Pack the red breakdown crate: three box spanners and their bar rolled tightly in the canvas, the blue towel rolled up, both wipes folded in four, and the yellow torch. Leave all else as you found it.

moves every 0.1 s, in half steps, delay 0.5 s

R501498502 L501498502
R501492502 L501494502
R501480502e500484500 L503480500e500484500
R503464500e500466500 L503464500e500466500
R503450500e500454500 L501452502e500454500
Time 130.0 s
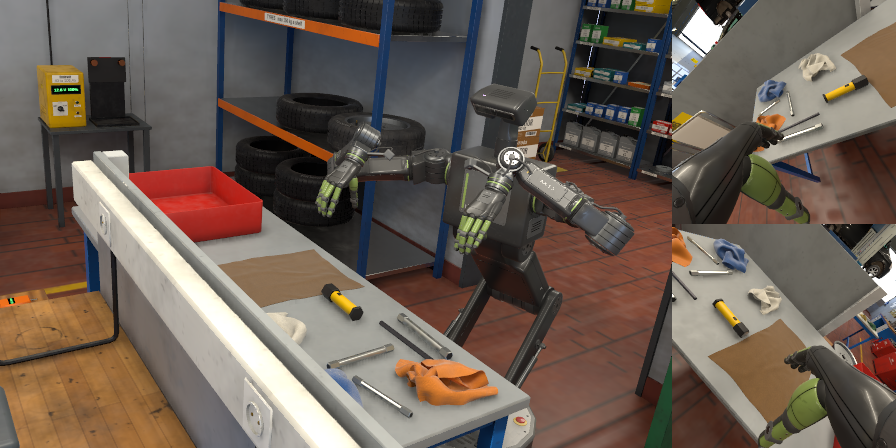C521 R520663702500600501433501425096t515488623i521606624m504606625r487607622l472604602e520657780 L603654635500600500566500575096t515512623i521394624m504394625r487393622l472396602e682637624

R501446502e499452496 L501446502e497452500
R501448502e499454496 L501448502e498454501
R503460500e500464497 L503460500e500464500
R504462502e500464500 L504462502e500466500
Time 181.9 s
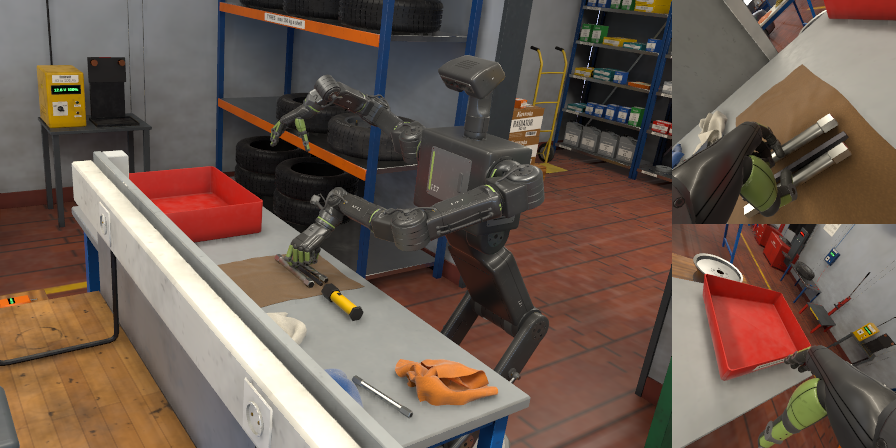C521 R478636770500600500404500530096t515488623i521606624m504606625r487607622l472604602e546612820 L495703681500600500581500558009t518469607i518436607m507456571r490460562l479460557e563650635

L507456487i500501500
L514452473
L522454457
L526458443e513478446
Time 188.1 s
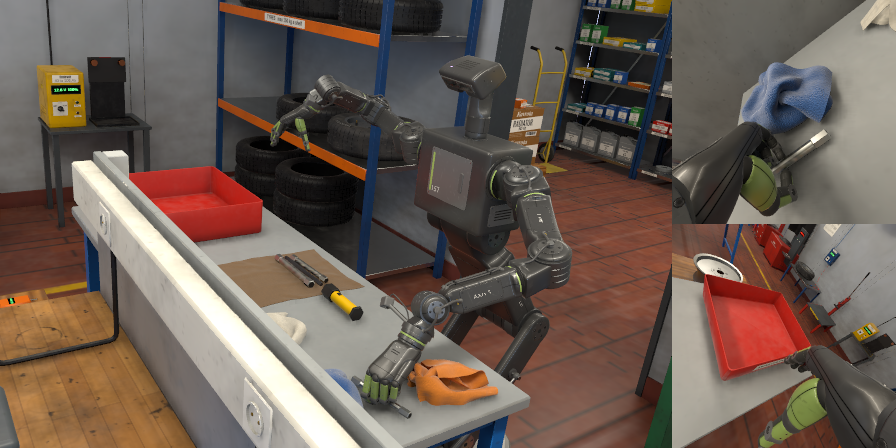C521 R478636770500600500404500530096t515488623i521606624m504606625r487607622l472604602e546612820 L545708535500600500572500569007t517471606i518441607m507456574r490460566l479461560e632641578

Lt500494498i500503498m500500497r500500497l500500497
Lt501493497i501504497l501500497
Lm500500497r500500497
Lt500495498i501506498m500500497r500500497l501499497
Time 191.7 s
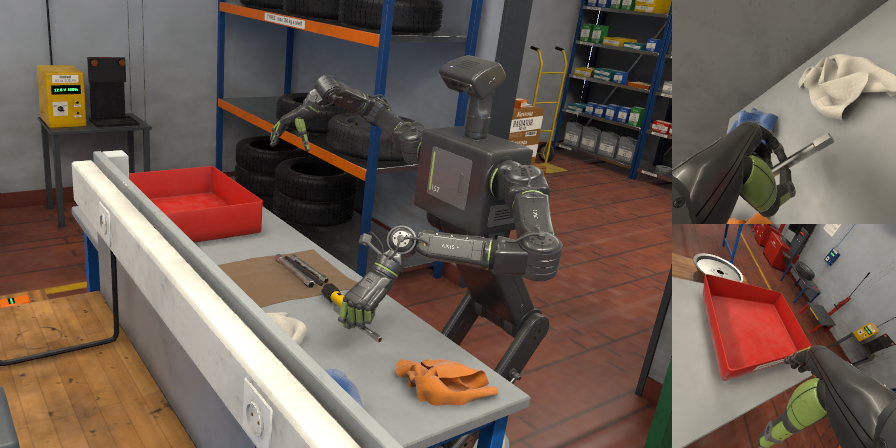C521 R478636770500600500405500530096t515488623i521606624m504606625r487607622l472604602e546612820 L531689579500600500575500566002t517467607i519444609m507455563r490457556l478458551e624637578

L474498585e439506526
L474498585500504500500e436504532
L473496584500504500500e437506536
L473498584500504500500e438508540
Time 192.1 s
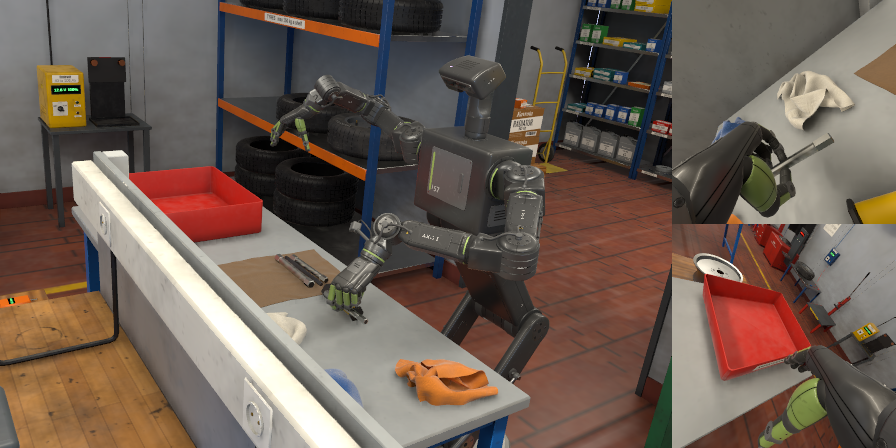C521 R478636770500600500405500530096t515488623i521606624m504606625r487607622l472604602e546612820 L524689598500600500577500563002t517467607i519444609m507455563r490457556l478458551e613639581

L474498585500504500500e437508546
L474496585e439508549
L474496585501504502500e440506554
L473498584e443504557
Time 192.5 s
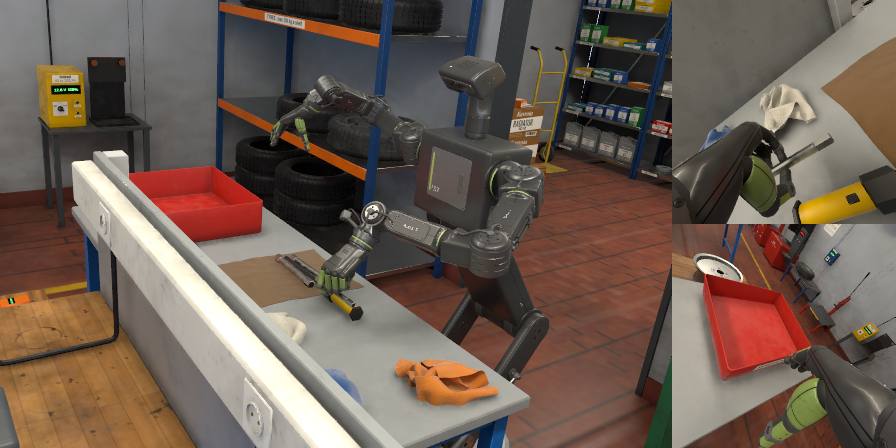C521 R478636770500600500404500530096t515488623i521606624m504606625r487607622l472604602e546613820 L517689617500600500579500561002t517467607i519444609m507455563r490457556l478458551e599641587

L473498584500504500500e446502560
L474498585500504500500e448502566
L475498580501504502500e455502562
L475500574501504502500
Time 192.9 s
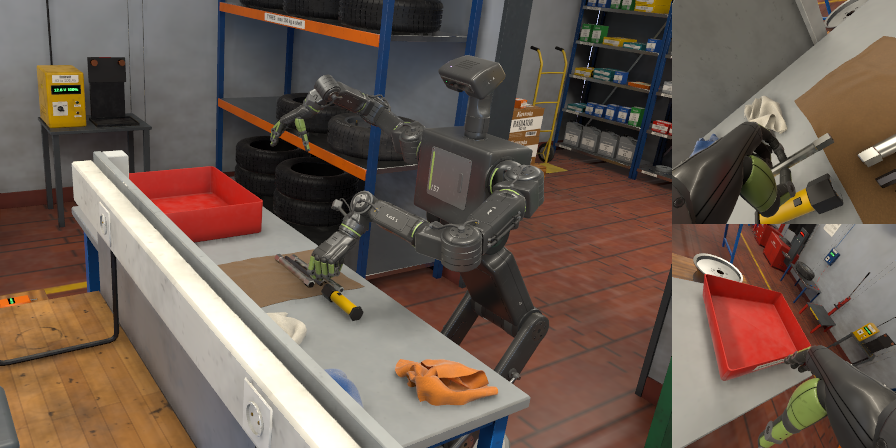C521 R478636770500600500404500530096t515488623i521606624m504606625r487607622l472604602e546612820 L511689636500600500580500559002t517467607i519444609m507455563r490457556l478458551e586643596

L479504566
L481508559500502500500
L484510549
L486512543498502501500
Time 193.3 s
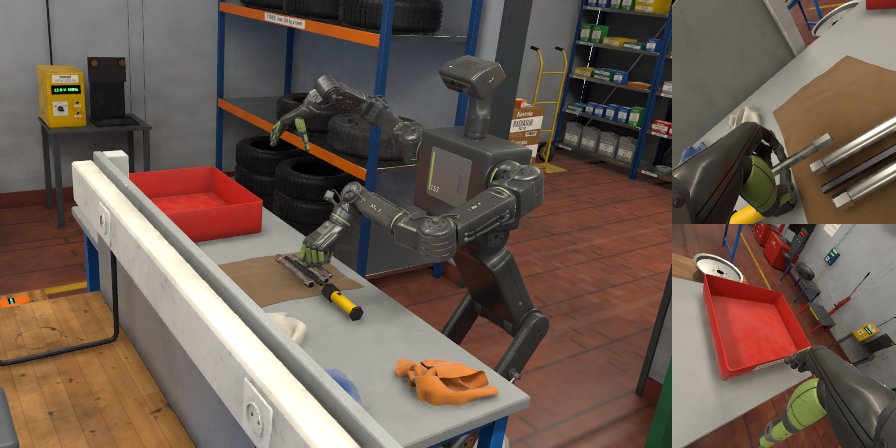C521 R478636770500600500404500530096t515488623i521606624m504606625r487607622l472604602e546612820 L504689654500600500582500557002t517467607i519444609m507455563r490457556l478458551e574644609

L489516534500502503500
L490516529501502502500t501498498i501508494
L494516521
L497514515
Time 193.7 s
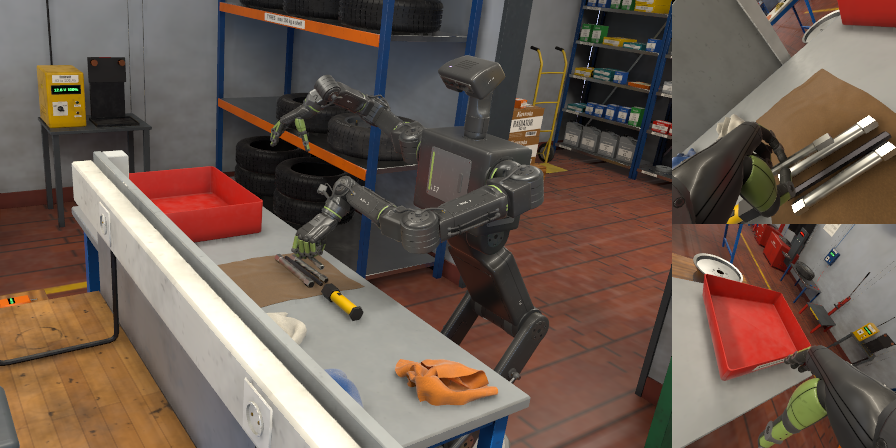C521 R478636770500600500405500530096t515488623i521606624m504606625r487607622l472604602e546613820 L498691670500600500583500555002t517467607i519444609m507455563r490457556l478458551e566645622

L499514508e496500514
L501514504
L500514500
L502516499
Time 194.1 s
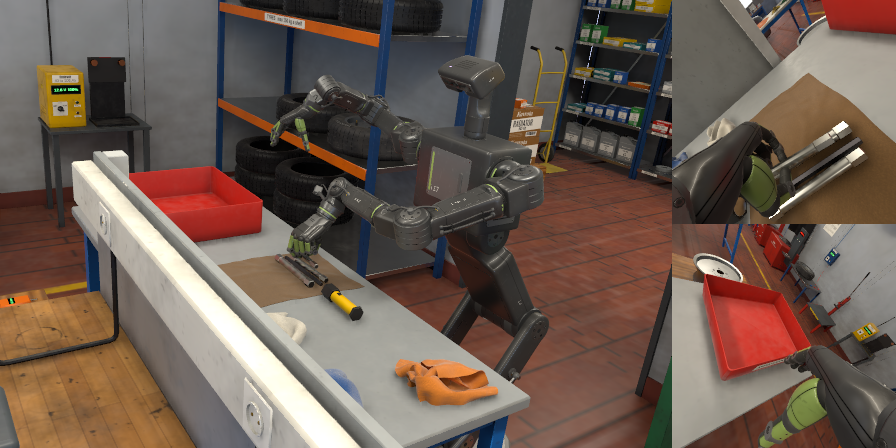C521 R478636770500600500405500530096t515488623i521606624m504606625r487607622l472604602e546613820 L495695678500600500584500554002t517467607i519445608m507455563r490457556l478458551e564647630

L503514500
L504514499
L503510497
hold
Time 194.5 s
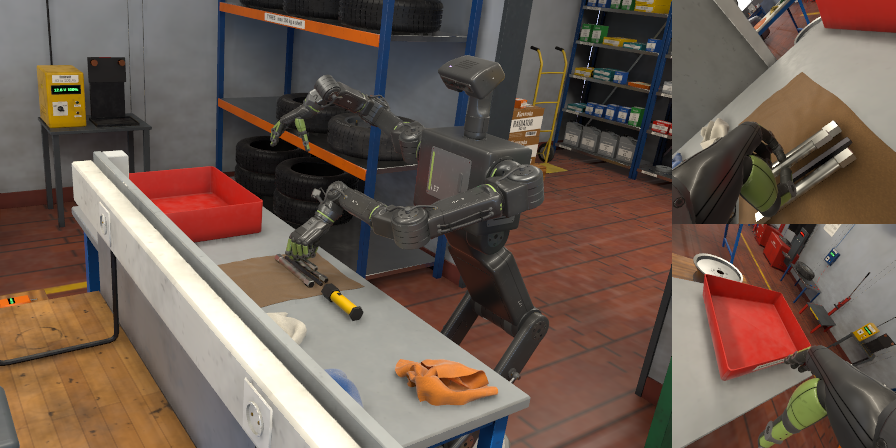C521 R478636770500600500404500530096t515488623i521606624m504606625r487607622l472604602e546612820 L494698680500600500584500554002t518467607i519445608m507455563r490457556l478458551e563648633

hold
L503496500
hold
hold
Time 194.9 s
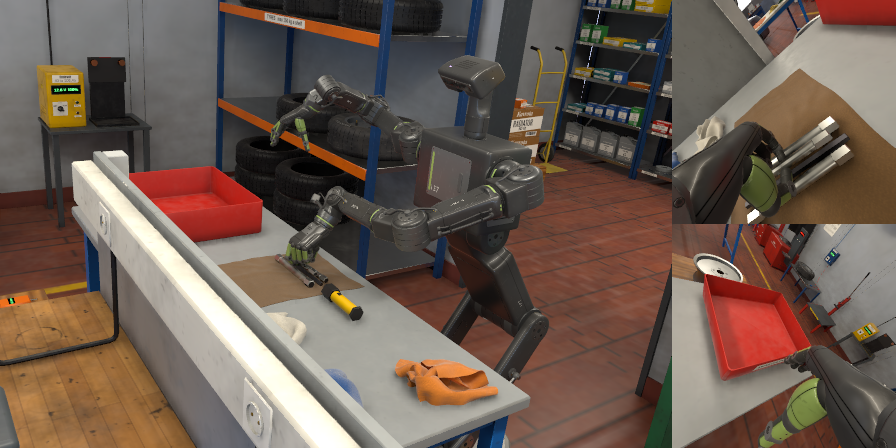C521 R478636770500600500404500530096t515488623i521606624m504606625r487607622l472604602e546612820 L494702680500600500584500554002t518467607i519445608m507455563r490457556l478458551e564650634

L504496499
L506496501
hold
hold
hold
